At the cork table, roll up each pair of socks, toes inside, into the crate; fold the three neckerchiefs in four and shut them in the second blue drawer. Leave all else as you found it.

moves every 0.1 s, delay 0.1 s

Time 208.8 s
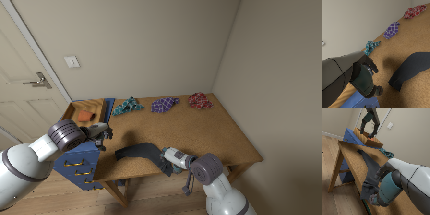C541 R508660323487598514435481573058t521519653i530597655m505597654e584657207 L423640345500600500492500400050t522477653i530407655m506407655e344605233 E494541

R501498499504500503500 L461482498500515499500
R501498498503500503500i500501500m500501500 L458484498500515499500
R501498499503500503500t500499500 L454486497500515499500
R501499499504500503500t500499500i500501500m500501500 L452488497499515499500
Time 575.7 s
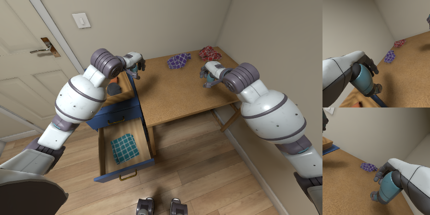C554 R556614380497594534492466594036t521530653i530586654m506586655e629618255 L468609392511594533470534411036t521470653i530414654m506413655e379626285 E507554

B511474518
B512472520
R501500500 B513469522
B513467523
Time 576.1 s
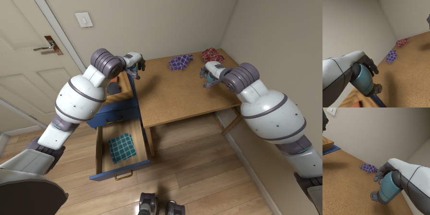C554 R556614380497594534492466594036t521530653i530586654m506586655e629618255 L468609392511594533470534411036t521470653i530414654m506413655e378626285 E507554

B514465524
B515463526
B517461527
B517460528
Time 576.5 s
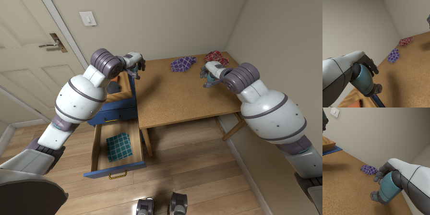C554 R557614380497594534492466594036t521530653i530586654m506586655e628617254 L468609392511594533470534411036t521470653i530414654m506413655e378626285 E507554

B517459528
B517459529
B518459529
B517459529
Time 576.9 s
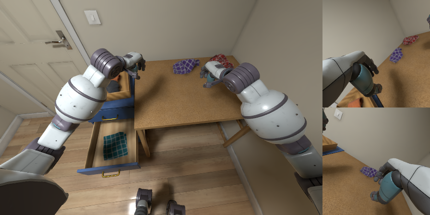C554 R556614380497594534492466594036t521530653i530586654m506586655e628617254 L468609392511594533470534411036t521470653i530414654m506413655e378626285 E507554

B517459528
B517460528
B517461527
B515463526
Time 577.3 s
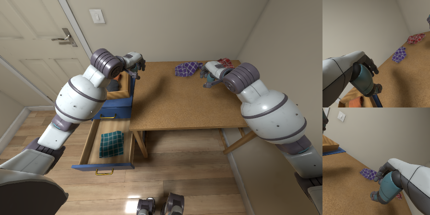C554 R556614380497594534492466594036t521530653i530586654m506586655e628617254 L468609392511594533470534411036t521470653i530414654m506413655e378626285 E507554

B514464525
B514466523
B513469522
B512472520
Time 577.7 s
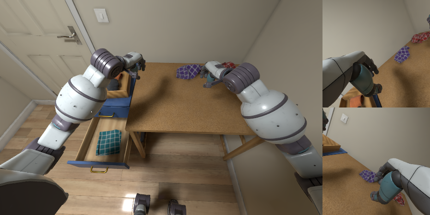C554 R556614380497594534492466594036t521530653i530586654m506586655e629617255 L468609392511594533470534411036t521470653i530414654m506413655e378626285 E507554

B511474518
B510477516
B508480514
B506484511
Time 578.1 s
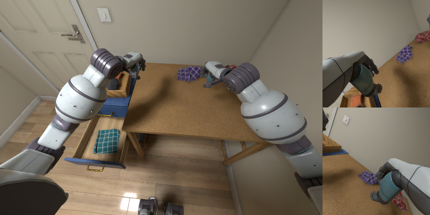C554 R556614380497594534492466594036t521530653i530586654m506586655e629617255 L468609392511594533470534411036t521470653i530414654m506413655e379626285 E507554

B505487508
B504491506
B502494504
hold
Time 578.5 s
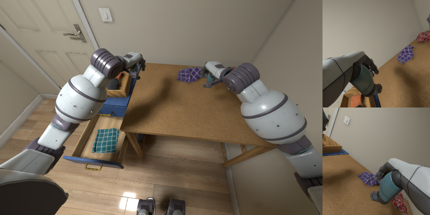C554 R556614380497594534492466594036t521530653i530586654m506586655e630617256 L468609392511594533470534411036t521470653i530414654m506413655e379626285 E507554

hold
hold
hold
hold
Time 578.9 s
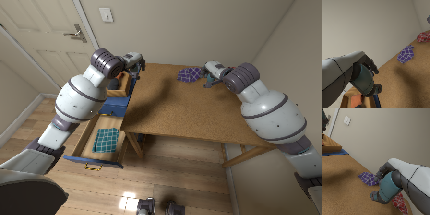C554 R557614380497594534492466594036t521530653i530586654m506586655e630617256 L468609392511594533470534411036t521470653i530414654m506413655e380626285 E507554

hold
hold
hold
hold
E489489
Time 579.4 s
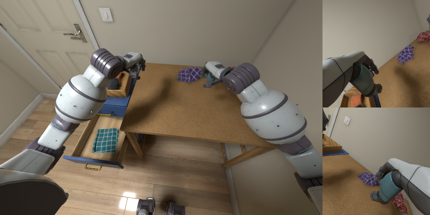C554 R557614380497594534492466594036t521530653i530586654m506586655e630617256 L468609392511594533470534411036t521470653i530414654m506413655e379626285 E507554

E468469
E447450
E443446
E458460
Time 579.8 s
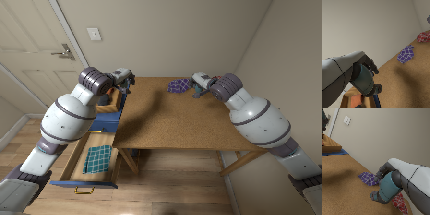C547 R538616385492594534480466592036t521530653i530586654m506586655e626619271 L448611385507594534482534408036t521470653i530414654m506413655e374628268 E500547

hold
hold
hold
hold
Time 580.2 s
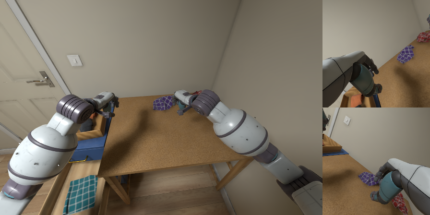C541 R520618387489594532470466589036t521530653i530586654m506586655e621621284 L432613378503594534492534406036t521470653i530414654m506413655e371629253 E493541

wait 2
R495502508499498499500
R491505518498496499500
R486509528497495499500
R483512533496494498500
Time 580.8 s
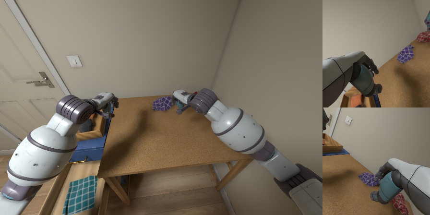C541 R519619391489594531468467589036t521530653i530586654m506586655e619621287 L431613378503594534492534406036t521470653i530414654m506413655e371629253 E493541

R481513535496493498500
R481513535496492498500
R483514534496493498500
R483514534496493498500
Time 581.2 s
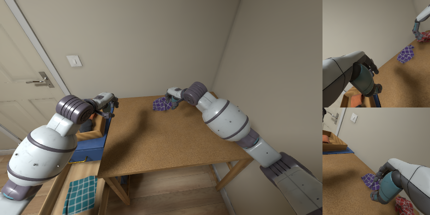C541 R512624404489596524458474587036t521530653i530586654m506586655e611619298 L431613378503594534492534406036t521470653i530414654m506413655e371629253 E493541

R483516533496493498500
R483517533496493498500
R484518533496493498500
R485518533496493498500
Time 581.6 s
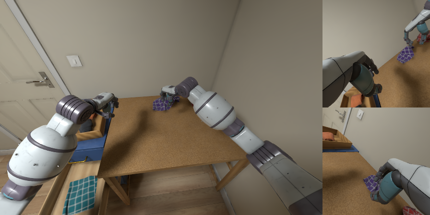C541 R505631417490598517449481584036t521530653i530586654m506586655e601616308 L431613378503594534492534406036t521470653i530414654m506413655e371629253 E493541

R485518532497493498500
R484519531497493497500
R485521531497493497500
R486522531498493497500
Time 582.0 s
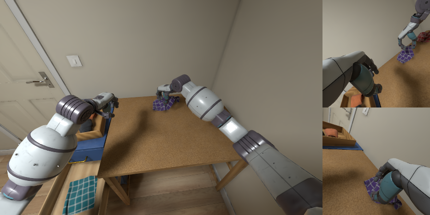C541 R498639430492599510440488579036t521530653i530586654m506586655e589611318 L431613378503594534492534406036t521470653i530414654m506413655e371629253 E493541

R486523530498493498500
R486524529498493498500
R486525530498493497500
R488525528498494497500
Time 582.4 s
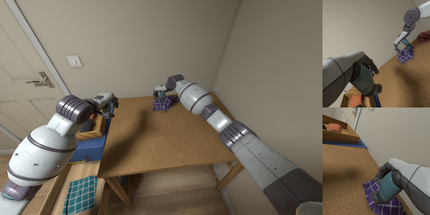C541 R493648442495600505432493573036t521530653i530586654m506586655e574606326 L431613378503594534492534406036t521470653i530414654m506413655e371629253 E493541

R490520523498495498500
R493515515499496498500
R496508507
hold
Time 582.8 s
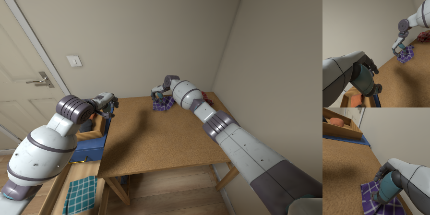C541 R489656451498600501426498567036t521530653i530586654m506586655e558598333 L431613378503594534492534406036t521470653i530414654m506413655e371629252 E493541

R501500500
hold
hold
hold
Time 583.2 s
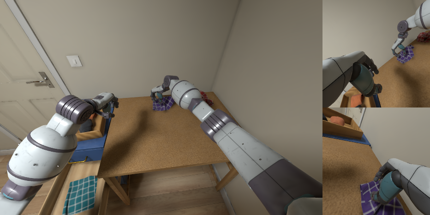C541 R488657452499600502426498567036t521530653i530586654m506586655e557598334 L431613378503594534492534406036t521470653i530414654m506413655e371629253 E493541

R500501501
hold
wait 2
R500504502
R500508503
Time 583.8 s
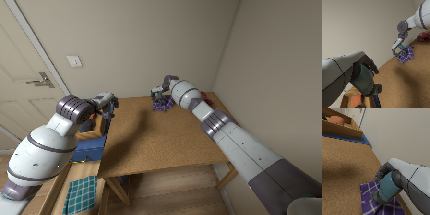C541 R488657452499600502426498567036t521530653i530586654m506586655e557598334 L431613378503594534492534406036t521470653i530414654m506413655e371629253 E493541

R500512504499499500500
R501514504
R500515503500499500500
R501515502500499500500
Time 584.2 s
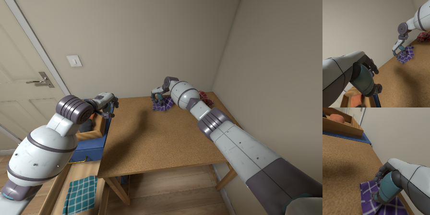C541 R489661454498600501425498566036t521530653i530586654m506586655e553596335 L431613378503594534492534406036t521470653i530414654m506413655e371629253 E493541

R500515501
R500514501
R500513500
R500509500
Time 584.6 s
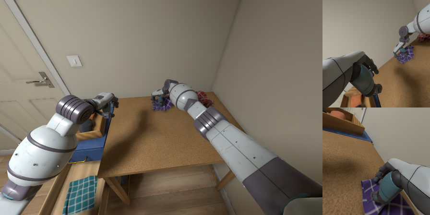C541 R489668454498600500424498566036t521530653i530586654m506586655e548596335 L431613378503594534492534406036t521470653i530414654m506413655e371629253 E493541

hold
hold
hold
hold
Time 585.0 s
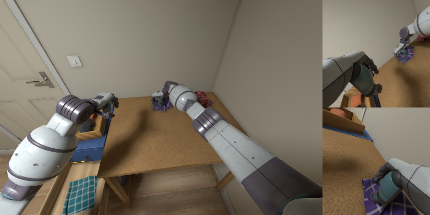C541 R489670454498600501425498566036t521530653i530586654m506586655e547596335 L431613378503594534492534406036t521470653i530414654m506413655e371629253 E493541

R500501500
R500502500
R500503500
R500503500
R500503500
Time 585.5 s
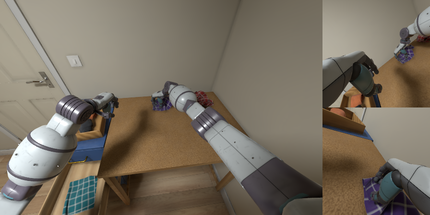C541 R489671454498600501425498566036t521530653i530586654m506586655e547596335 L431613378503594534492534406036t521470653i530414654m506413655e371629253 E493541

R500504500
R500504500
hold
hold
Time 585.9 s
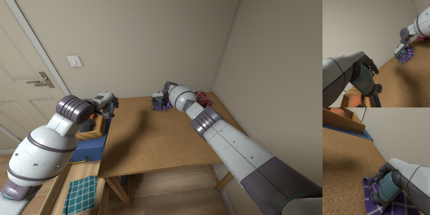C541 R489671455498600501425498566036t521530653i530586654m506586655e546596335 L431613378503594534492534406036t521470653i530414654m506413655e371630253 E493541

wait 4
Rt501502500i500499500m500498499
Rt501503500
Rt501508499i500495499m500497499
Rt501514497i500492498m500496499
R500504500t502518496i500490498m500495499
Rt502519494i500489497m500493498
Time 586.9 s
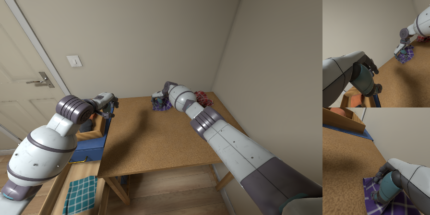C541 R489671455499600501425499566028t521534653i530582654m506583654e546595335 L431613378503594534492534406036t521470653i530414654m506413655e371630253 E493541

R500503500t501513497
Rt500505499i500496499
R501502500t499497502i500501501m500499501
R501503500t499494503i500503502
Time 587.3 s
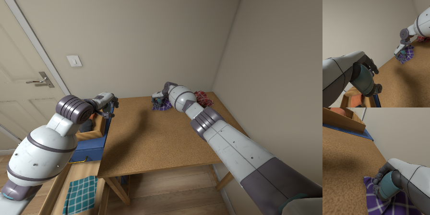C541 R489672454498600501425498566002t523552648i530572651m506577652e546596335 L431613378503594534492534406036t521470653i530414654m506413655e371629253 E493541

Rt499492503i500504502m500500502
R501504500t499493503
Rt499493502
Rt499493502i500503501m500501501
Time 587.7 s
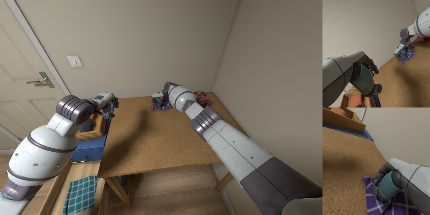C541 R488672455498600501425498566007t522548650i530574653m506576653e545595335 L431613378503594534492534406036t521470653i530414654m506413655e371630253 E493541

Rt499491503i500504502
Rt499494502m500502501
Rt500498501i500502500m500501500
R501505500t500500501i500500499m500499500
R501504500t500501500i500499500
Rt500505499i500496500m500497500
Rt501512496i500492498m500495498
Rt502518494i500488496m500493498
